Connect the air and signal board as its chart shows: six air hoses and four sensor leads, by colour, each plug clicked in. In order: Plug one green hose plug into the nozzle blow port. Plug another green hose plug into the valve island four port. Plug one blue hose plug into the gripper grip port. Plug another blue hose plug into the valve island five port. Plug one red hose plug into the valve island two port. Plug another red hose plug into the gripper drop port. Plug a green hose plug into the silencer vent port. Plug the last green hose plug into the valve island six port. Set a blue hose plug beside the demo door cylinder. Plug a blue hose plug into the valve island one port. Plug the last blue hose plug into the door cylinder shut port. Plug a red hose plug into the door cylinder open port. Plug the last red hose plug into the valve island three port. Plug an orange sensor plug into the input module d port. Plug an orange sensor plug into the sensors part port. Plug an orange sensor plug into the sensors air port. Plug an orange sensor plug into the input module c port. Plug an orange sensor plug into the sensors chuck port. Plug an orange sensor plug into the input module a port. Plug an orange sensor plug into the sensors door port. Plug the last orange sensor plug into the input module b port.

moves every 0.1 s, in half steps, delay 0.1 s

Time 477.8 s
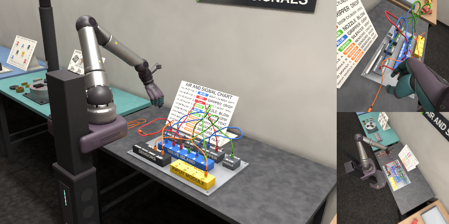C524 R487675675497593536569528433013t515527625i515567625m507543574r490540566l479538559e406565642

hold
hold
R496498501498506502500
R491498507497514507500
R484500515496524511500
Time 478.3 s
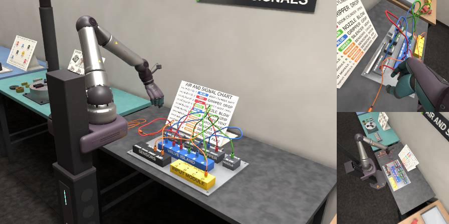C524 R487675676497594535568528432013t515527625i515567625m507543574r490540566l479538559e406565642

R481500519496532515500
R479500519495540517500
R477498522493542517500
R475498522493544517500
R473498522493544517500
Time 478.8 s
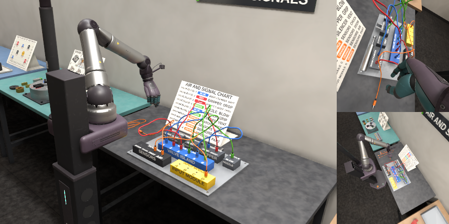C524 R483675680496595532545530416013t515527625i515567625m507543574r490540566l479538559e406570647

R475498522493544519500
R475498522493544519500
R477498522493544519500
R475500522493544519500
R475500522493542519500
